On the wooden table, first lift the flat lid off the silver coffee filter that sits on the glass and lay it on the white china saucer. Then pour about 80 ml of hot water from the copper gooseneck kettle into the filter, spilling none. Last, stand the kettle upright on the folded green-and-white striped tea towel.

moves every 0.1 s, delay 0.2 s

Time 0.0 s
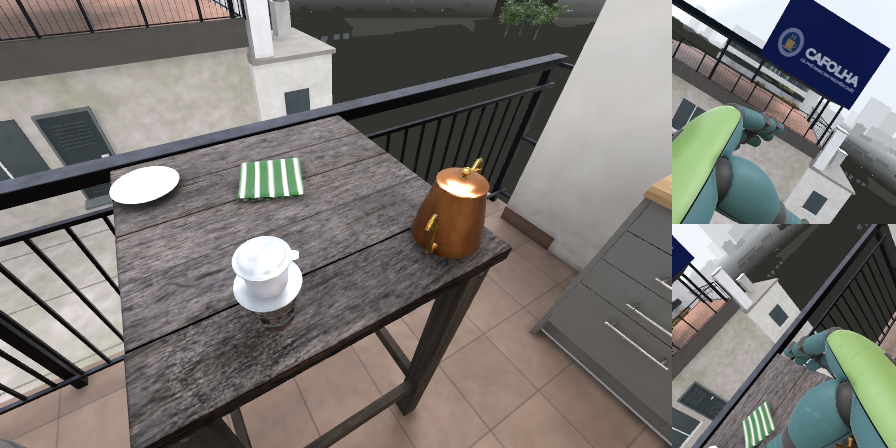C543 R556500309418530548552504586096t515488623i521606624m504606625r487607622l472604602e626558254 L425468344530517594588533466096t515512623i521394624m504394625r487393622l472396602e368512255

hold
Lm500502500
Li498500500m500519499r500511501l500502501
Li496500500m500544485r500542494l502524507
Li495500500m501555462r502563467l506554496
Lm502540457r503550448l507561468
Li498500500m502517470l505538455
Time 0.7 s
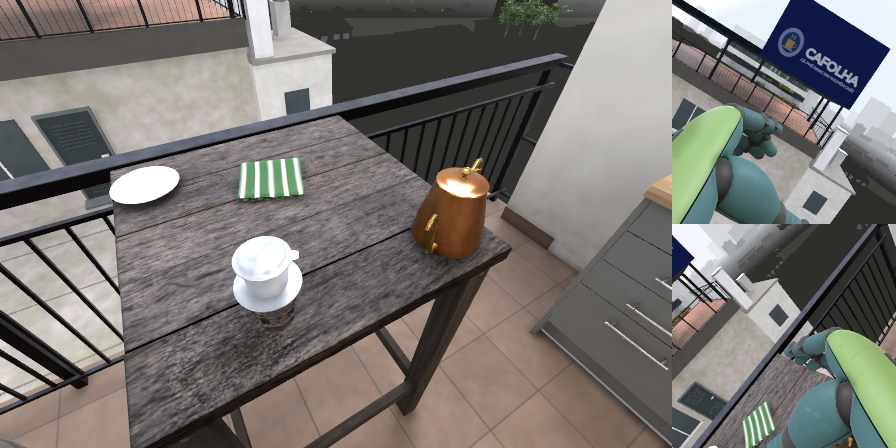C543 R556500309418530548552504586096t515488623i521606624m504606625r487607622l472604602e626558254 L425468344530517594588533466086t515512623i518395624m504429617r487424620l473412608e368512255

Lm501504488l501511465
Lm500501494l500499487
Lm500500495r500500498l501500496
L501501499501501503500r500499496l501499496
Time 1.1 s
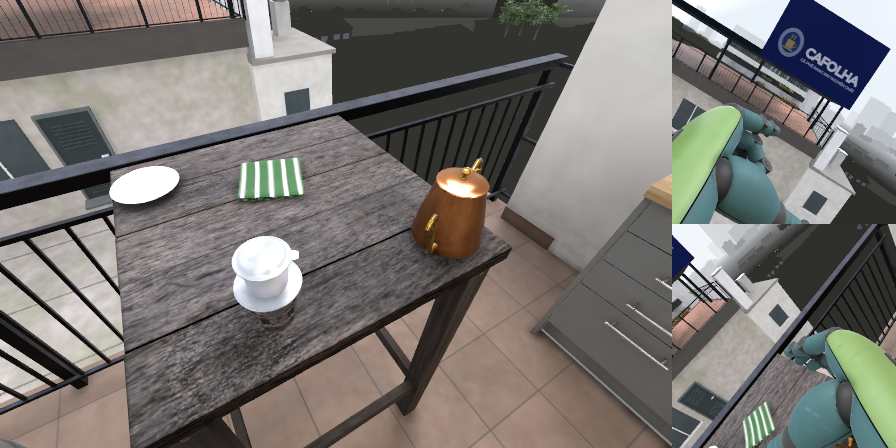C543 R556500309418530548552504586096t515488623i521606624m504606625r487607622l472604602e626558254 L425468344530517594588533466072t515512623i515395624m506457579r490461571l478462564e368512255

L502502498501504507500l500499497
L504504497502507513500r500500498
L507505496504510520500r500500499
L511507495505513525500
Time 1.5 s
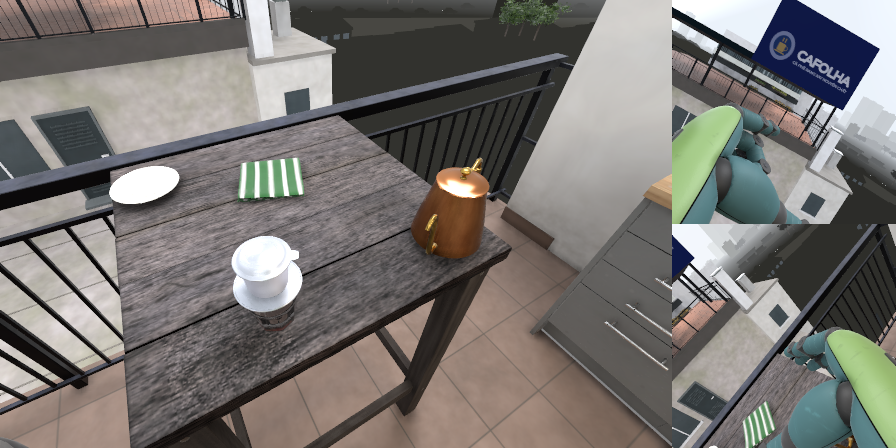C543 R556500309418530548552504586096t515488623i521606624m504606625r487607622l472604602e625558254 L426468343532519593584540463072t515512623i515394624m506456574r490460567l479461560e367514255

L513509495505514527500
L516510495506515527500
L518512496506515527500
L520514496505516528500
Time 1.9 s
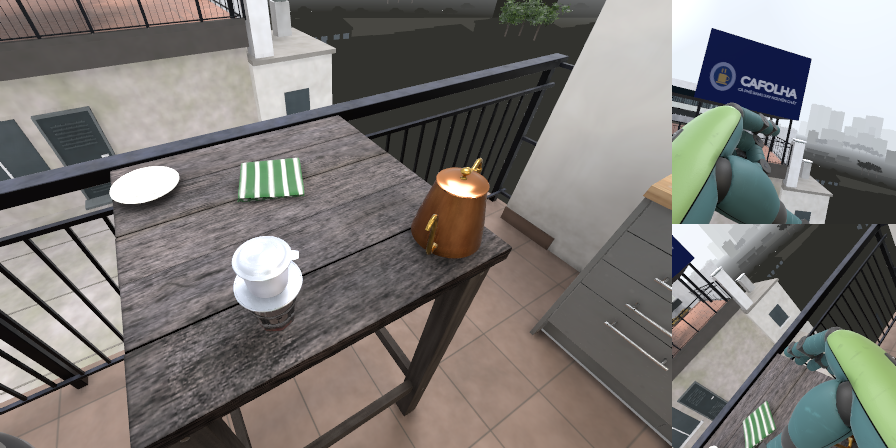C543 R556500309418530548552504586096t515488623i521606624m504606625r487607622l472604602e626558254 L431472341541526588555569454072t515512623i515394624m506456574r490460566l479461560e362528260

L522515495505516528500
L523517495505516528500
L525520495505517528500
L525521495505518526500
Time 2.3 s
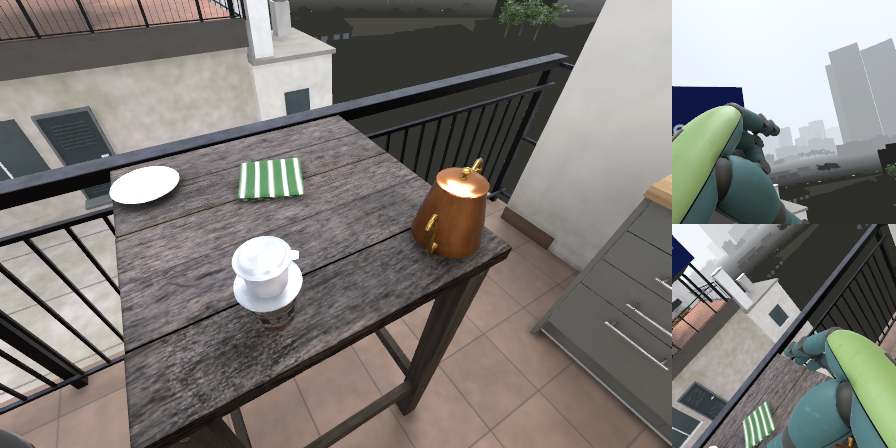C543 R556500309418530548552504586096t515488623i521606624m504606625r487607622l472604602e626558254 L440478338548537580511587452072t515512623i515394624m506456574r490460566l479461560e361541268

L526524495505518526500
L525527495506518524500
L525529493506519523500
L524531493505519522500
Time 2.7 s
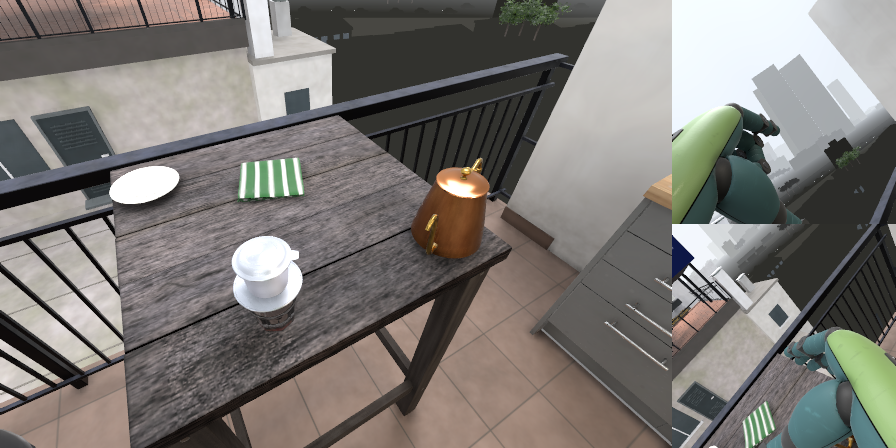C543 R556500309418530548552504586096t515488623i521606624m504606625r487607622l472604602e626558254 L451489336549551571466586462072t515512623i515394624m506456574r490460566l479461560e361545271

L522532493505519522500
L521535492506520521500
L521537491507520520500
L520542489507522519500
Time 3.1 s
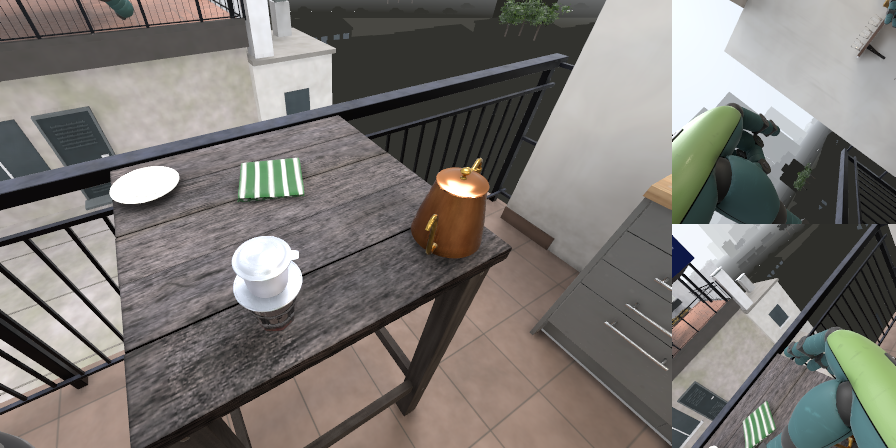C543 R556500309418530548552504586096t515488623i521606624m504606625r487607622l472604602e626558254 L461502332550562561432571484072t515512623i515394624m506456574r490460566l479461560e362544271

L518545487507523519500
L515550486507525519500
L512552484508526519500
L508554482509526518500
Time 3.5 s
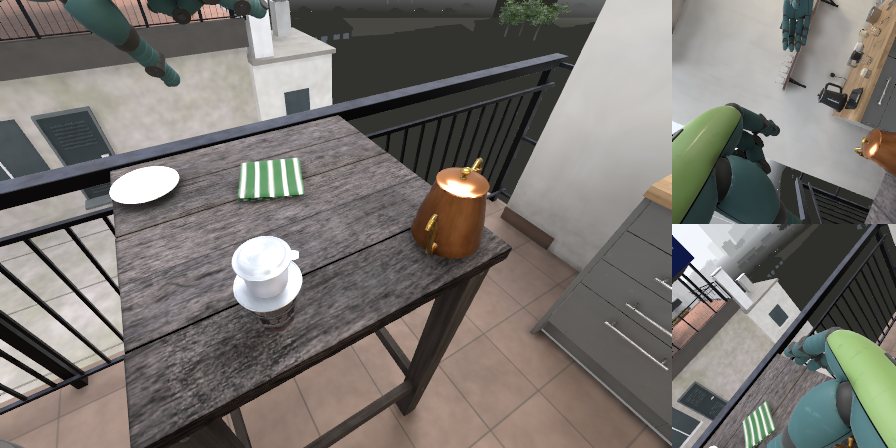C543 R556500309418530548552504586096t515488623i521606624m504606625r487607622l472604602e626558254 L469521327549570552414549516072t515512623i515394624m506456574r490460566l479461560e362542273

L505556480509526517500
L501556479509526515500
L497553479509524514500
L494544481507520511500
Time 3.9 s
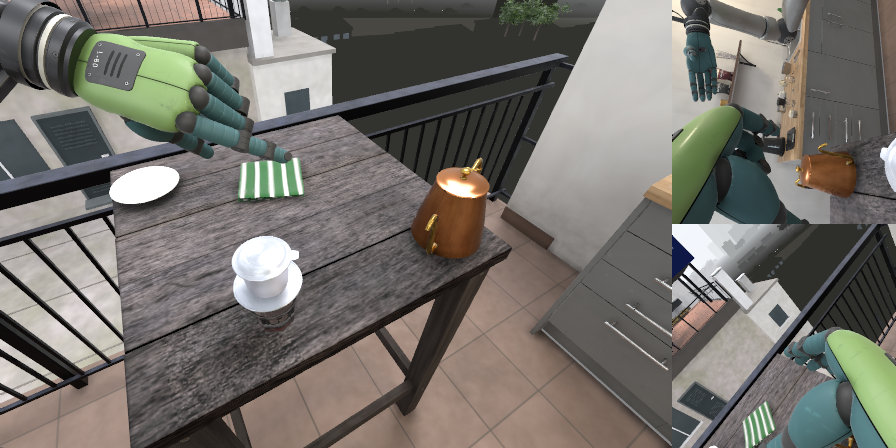C543 R556500309418530548552504586096t515488623i521606624m504606625r487607622l472604602e626558254 L473545319548577543418522553072t515512623i515394624m506456574r490460566l479461560e363542275

L494531486505514508500
L497517493503508505500
L499507497
hold
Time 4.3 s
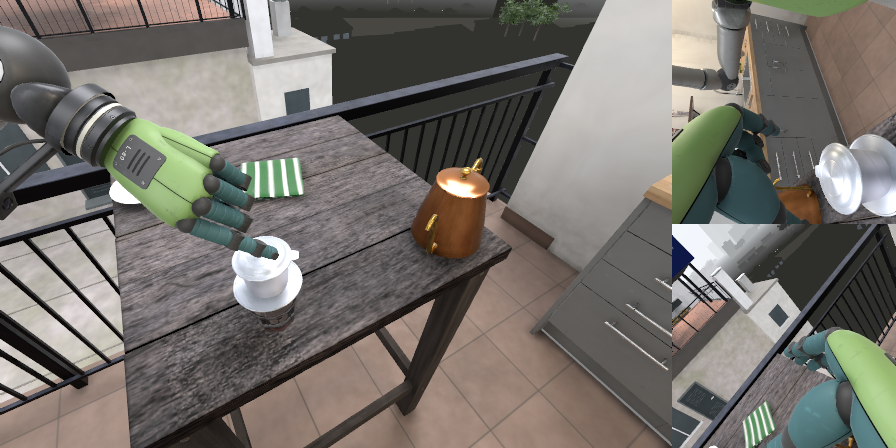C543 R556500309418530548552504586096t515488623i521606624m504606625r487607622l472604602e626558254 L471562311548579538433505574072t515512623i515394624m506456574r490460566l479461560e363548277

hold
L500501501
L501508503t500495501i500504501
L503517505
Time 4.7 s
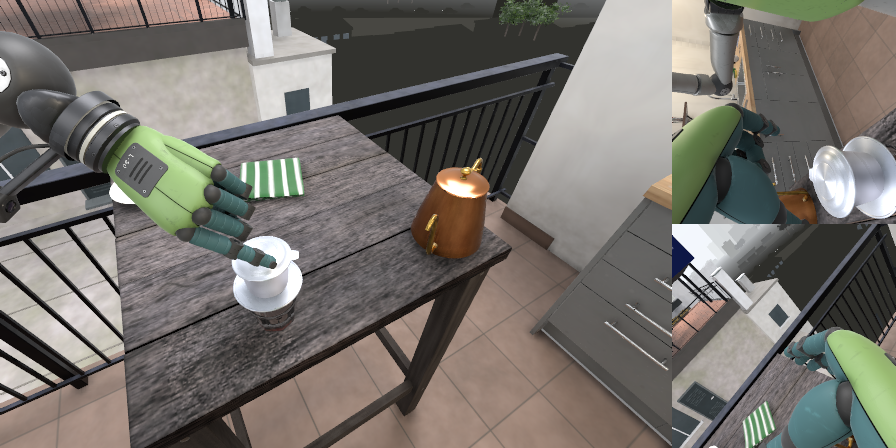C543 R556500309418530548552504586096t515488623i521606624m504606625r487607622l472604602e626558254 L470563311547580537434504575072t515512623i515394624m506456574r490460566l479461560e363547277

L504524506499500500500t500496501i500504501
L504527506499500501500t500497501i500504501
L503523504t500491502i500510502m500500499r500500499l500500499
L502517501t500498500i500503500m500500499r499500500
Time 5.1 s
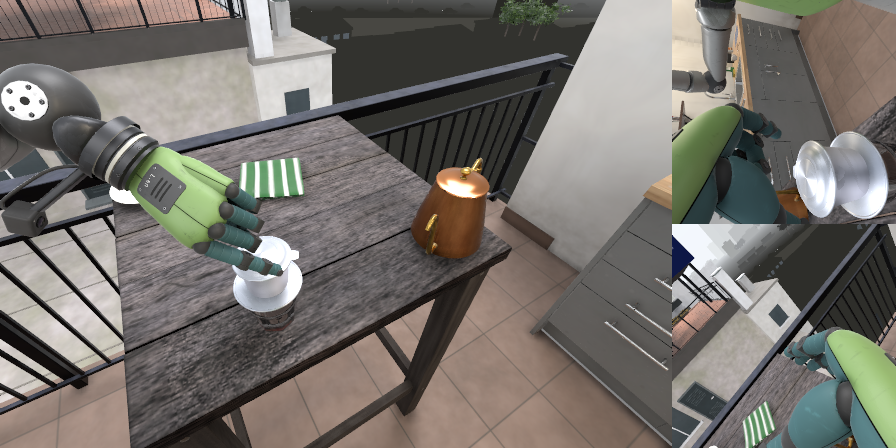C543 R556500309418530548552504586096t515488623i521606624m504606625r487607622l472604602e626558254 L472571313547580537434504575065t515507624i515399625m506456574r490460566l479461560e363547277

L501509500t500496501i500505501r500500499
L500503500t500488501i500513501m500500497r500500497l501500498
Lt500501500i499500500m500500501r501500500l501500500
Lt500495500i500505500m500500499r500500499l500500499
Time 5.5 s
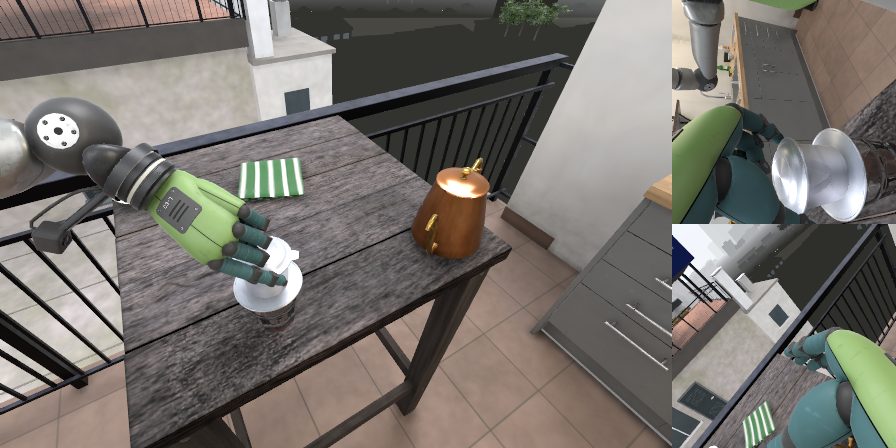C543 R556500309418530548552504586096t515488623i521606624m504606625r487607622l472604602e626558254 L472577314547580537434504575056t515502625i516406626m506456573r490460565l478461559e363548278

Lt500490501i500510501m500500497r500500497l500500498
Li501510501m500500497
Lt500492500m500500497r500500497l501499497
Lt500493500i500507500m500500497r500500497
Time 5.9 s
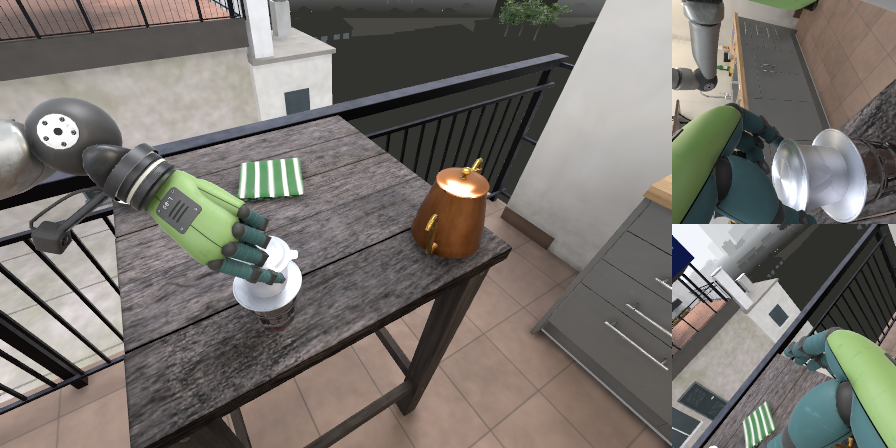C543 R556500309418530548552504586096t515488623i521606624m504606625r487607622l472604602e626558254 L472577314547581537434504575050t515498626i515410627m506456571r490460563l479461557e363548278

Lm500500497l501499498
Li500507500m500500497r500500497l500500498
Lt500495500i500505500m500500497r500499497l500500498
Lt500496500m500500497l500500498
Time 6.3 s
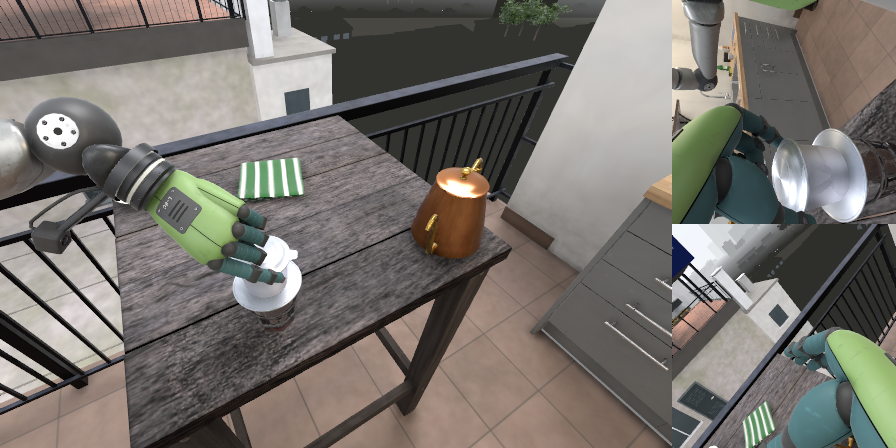C543 R556500309418530548552504586096t515488623i521606624m504606625r487607622l472604602e626558254 L472577314547581537434504575050t515498625i515410627m506456567r490460560l479460554e363548277

Ll500499498
Lm500499498r499499499
Lr499498499
Li501504500m500499500l500499500
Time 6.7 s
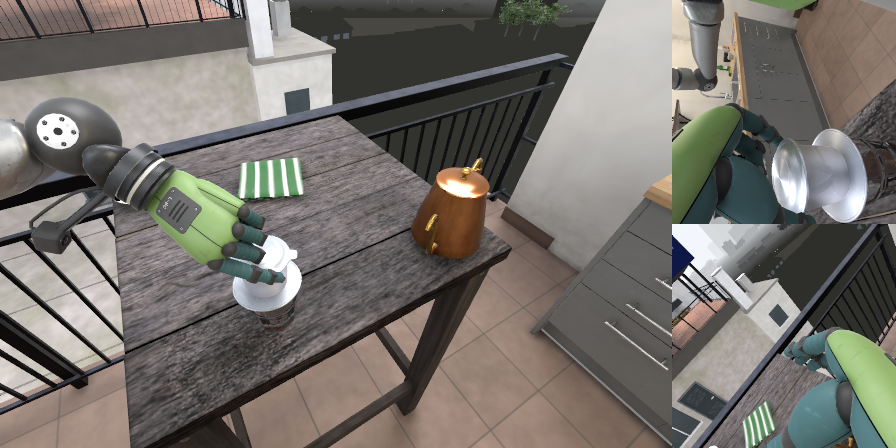C543 R556500309418530548552504586096t515488623i521606624m504606625r487607622l472604602e626558254 L472577314547581537434504575050t515498625i515411626m506456564r491459557l479459551e363548278

Lr500499500
L500499500
L500496500
L500492500
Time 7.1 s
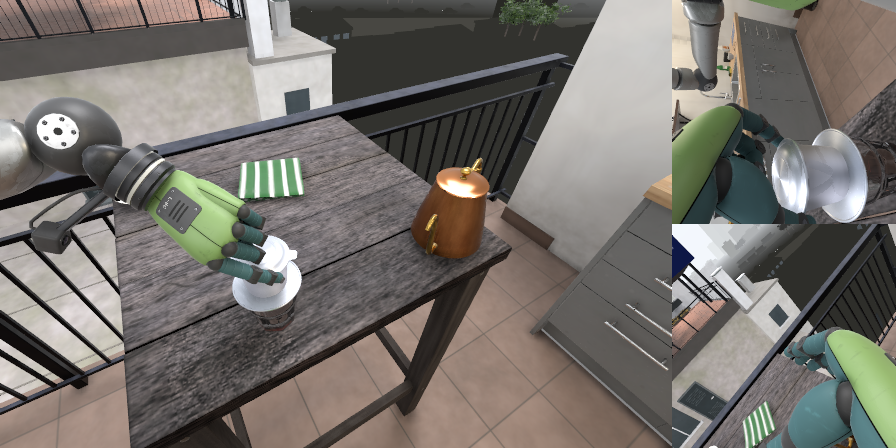C543 R556500309418530548552504586096t515488623i521606624m504606625r487607622l472604602e626558254 L472577314547581537434504575051t515498625i515410626m506455563r490457556l478458551e363548278

L500490500
L500491500
hold
hold
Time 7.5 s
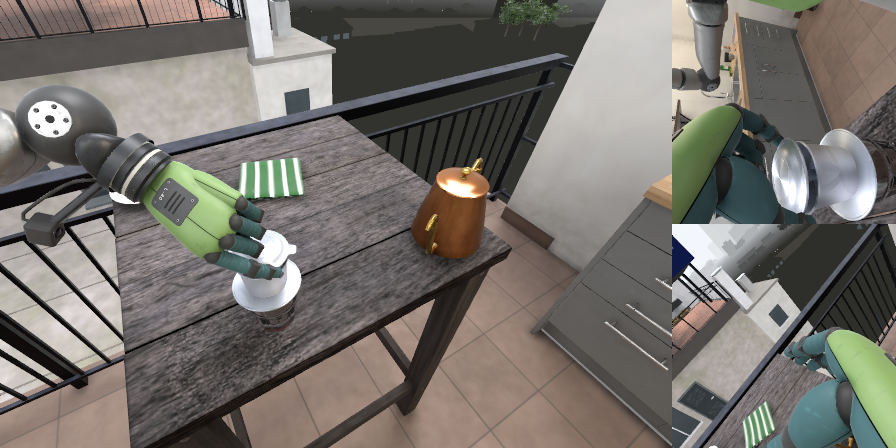C543 R556500309418530548552504586096t515488623i521606624m504606625r487607622l472604602e626558254 L472574314547581537434504575051t515498625i516410626m506455563r490457556l478458551e363546277

L500498500t501495500m500500501r500500501l500501501
L499492501
L496485504500498500500i500505500
L486487513499494500500t500495500i499506500
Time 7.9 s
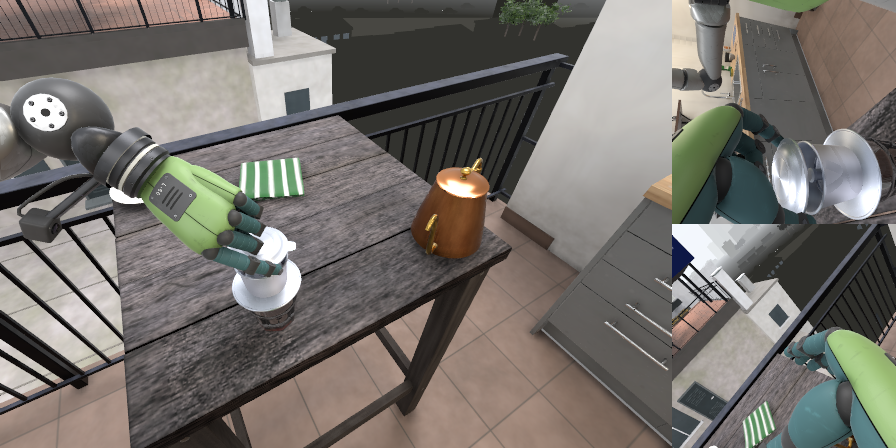C543 R556500309418530548552504586096t515488623i521606624m504606625r487607622l472604602e626558254 L472572314547581537434504575051t515498625i516410626m506455564r490458557l478459552e364545277

L476492523499490500500
L468501531499487500500t500496500i500504500l501500500
L465508534499486501500t500497500i501503500m500501502r500501501l501500501e506559501
L463511535499485501500t500498500i501501500m500501503r500501502l501501502e505542496
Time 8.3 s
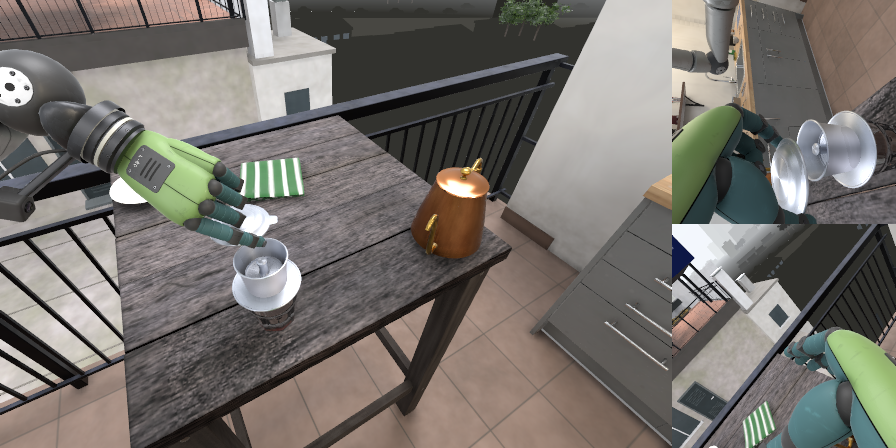C543 R556500309418530548552504586096t515488623i521606624m504606625r487607622l472604602e626558254 L465568321543581541427505568050t516498625i514411626m506455564r490457557l478459552e363554277

L462511535499484502500t500499500i500501500m500501503r500501503l500501503
L463511535499484501500i500501500m500500503r500501503
L464511535499485501500t499500500i500501500m500500503r500501503l500500502
L464512534499485501500m500500503l501500502
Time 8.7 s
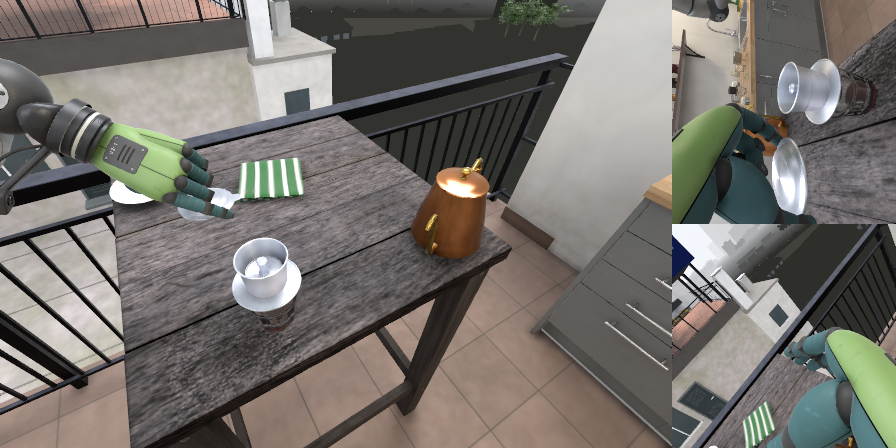C543 R556500309418530548552504586096t515488623i521606624m504606625r487607622l472604602e626558254 L449572337532582548413505550051t516499624i515410625m506456568r490459560l478460555e365575277

L464511534499485502500i500501500r500500502
L463511535499485502500i499500500m500500502l501500502e498498497
L463511536499485501500r500500502e498495498
L464511535500485501500e498495499
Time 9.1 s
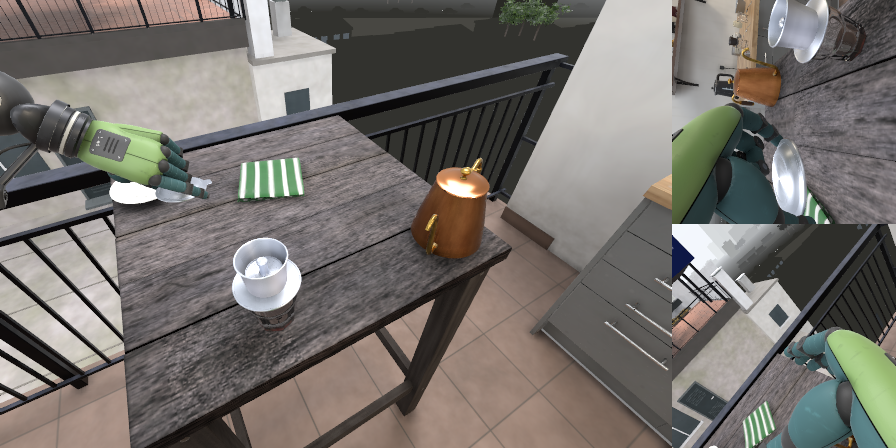C543 R556500309418530548552504586096t515488623i521606624m504606625r487607622l472604602e626558254 L433577352521583552405505529052t515499624i515410625m506456571r490459563l479460557e366580275

L464511535500485501500i500501500m500500501
L464512535500485501500i501501500
L464512536499485501500
L464514535499485501500
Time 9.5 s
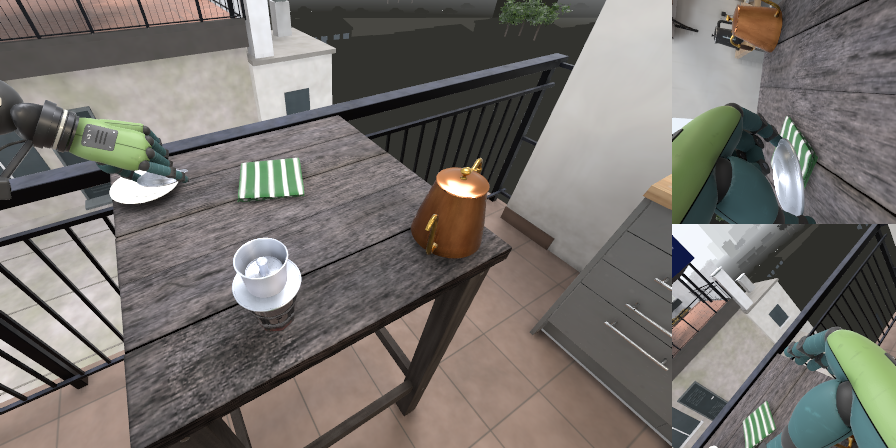C543 R556500309418530548552504586096t515488623i521606624m504606625r487607622l472604602e626558254 L417582367509584554400505508052t515499624i514409625m506456572r490459565l479460558e366578275

L465516535500485501500l500501501e498481505
L467518534500486501500e498478507
L467518533500486501500t501499500e501483511
L467519532500486501500e506499515
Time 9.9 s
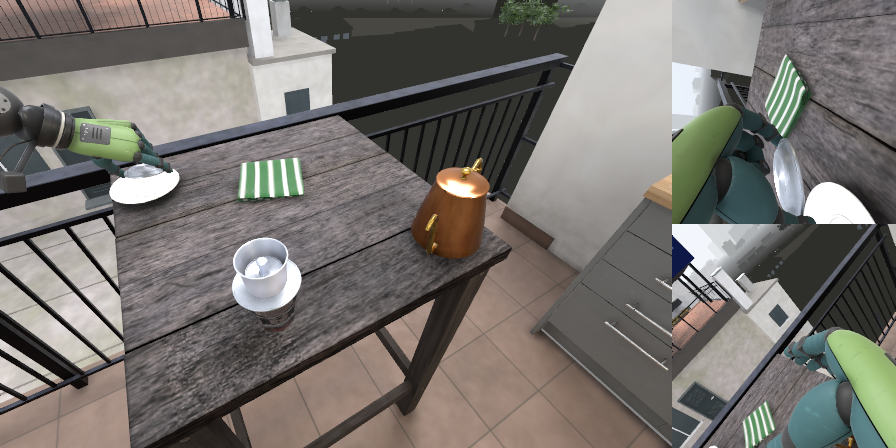C543 R556500309418530548552504586096t515488623i521606624m504606625r487607622l472604602e626558254 L401588382496585553401504486052t515499624i515409625m506456573r490460565l479461559e365571277

L471519529500488501500e511513518
L479516523500491501500e511515517
L487511516500494501500e508510512
L494505508500497501500
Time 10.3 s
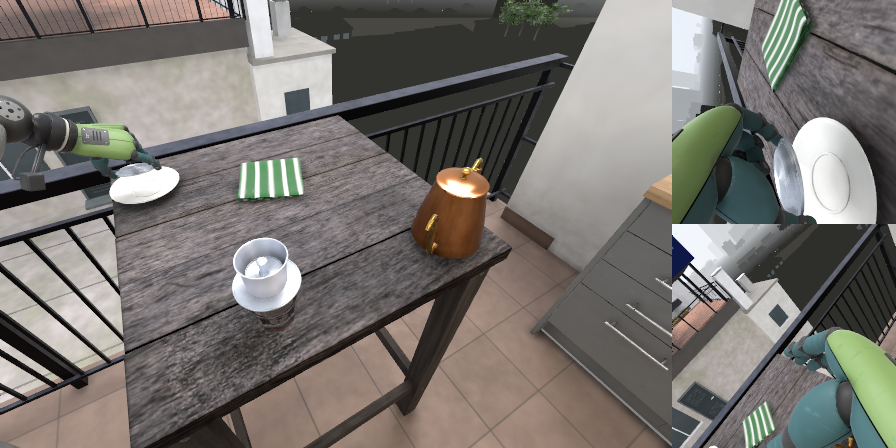C543 R556500309418530548552504586096t515488623i521606624m504606625r487607622l472604602e626558254 L387597395486585550405504468052t516499624i515409625m506456573r490460565l479461559e367570283

hold
hold
hold
L502504499499500499500
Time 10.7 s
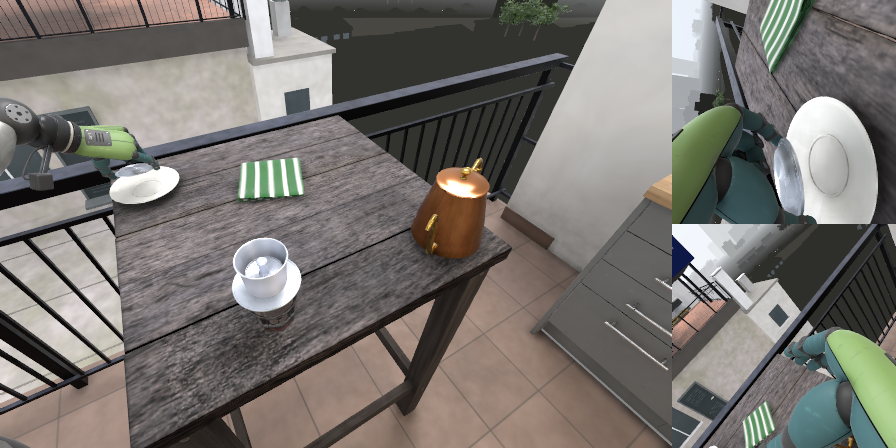C543 R556500309418530548552504586096t515488623i521606624m504606625r487607622l472604602e626558254 L384599398483585549407503464052t516499624i515409625m506456573r490460565l479461559e370573287

L503508499497500498500
L504512499495500498500
L505514499494500498500
L504513499
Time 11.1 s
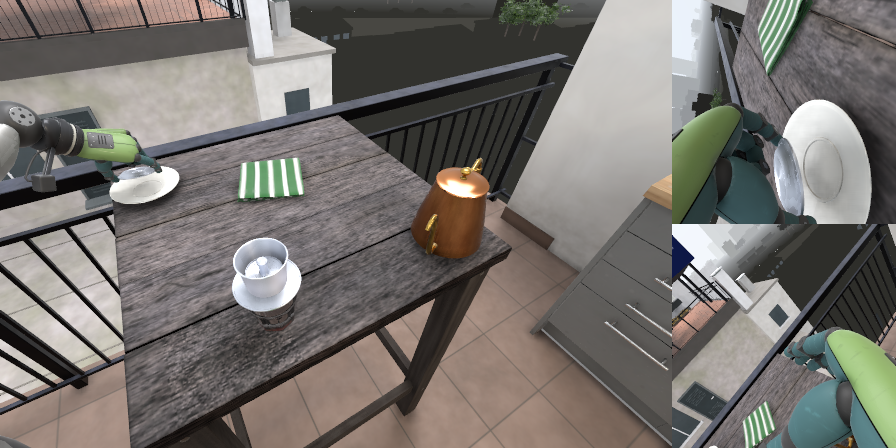C543 R556500309418530548552504586096t515488623i521606624m504606625r487607622l472604602e626558254 L385601397485587547407503464052t516499624i515409625m506456573r490460565l479461559e370574287

L502510499
L501506499499500500500
hold
hold
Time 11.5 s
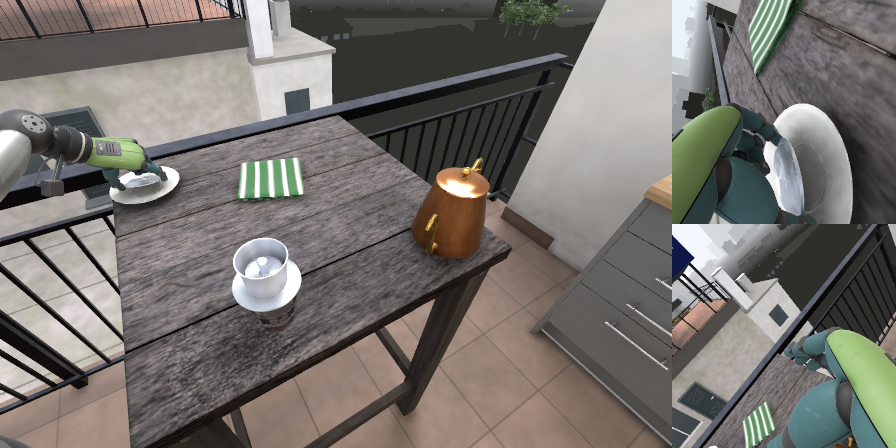C543 R556500309418530548552504586096t515488623i521606624m504606625r487607622l472604602e626558254 L386606397486589543407503464052t516499624i515409625m506456573r490460565l479461559e372576288

hold
hold
hold
Lt500501500i500499500
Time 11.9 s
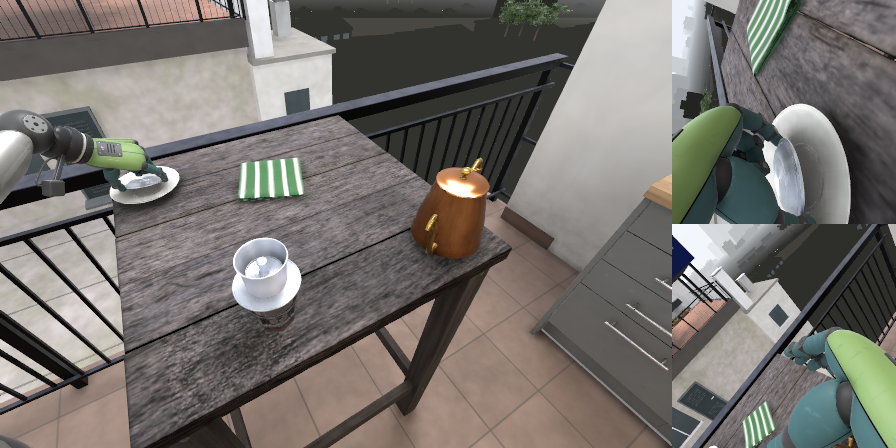C543 R556500309418530548552504586096t515488623i521606624m504606625r487607622l472604602e626558254 L386606397486590542407502464051t515499624i515409625m506456573r490460565l479461559e372576289

Lt500502500i500498500
Lt500503500i500498500
Lt500504500i500497500
Lt500507500i500494500
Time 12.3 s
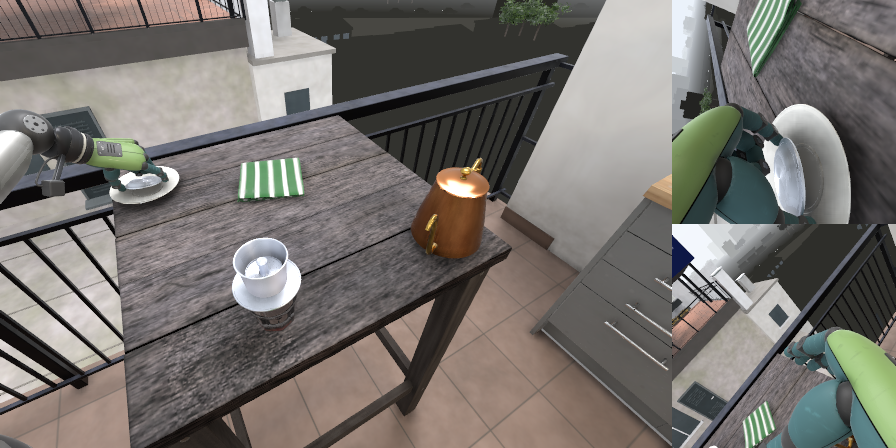C543 R556500309418530548552504586096t515488623i521606624m504606625r487607622l472604602e626558254 L386606397486590542407502464053t515500624i515408625m506456573r490460565l479461559e372576289

Lt501512499i500490499m500500501r500500501
Lt501513497i500491499
Lt502510497i500495499m500500501
Li500499500m500500501
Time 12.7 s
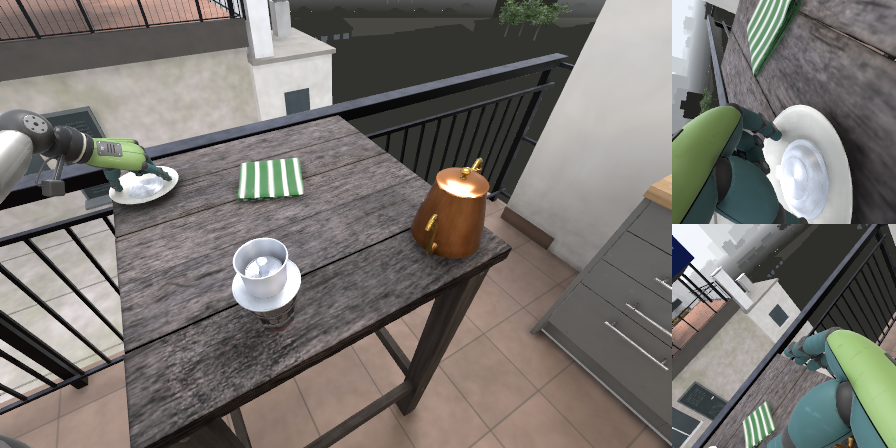C543 R556500309418530548552504586096t515488623i521606624m504606625r487607622l472604602e626558254 L387606397486590542407502464067t514509624i515399625m506456573r490460565l479461559e372576289

Lt502502499
Ll500500501
Lt503500500
Lt504499500
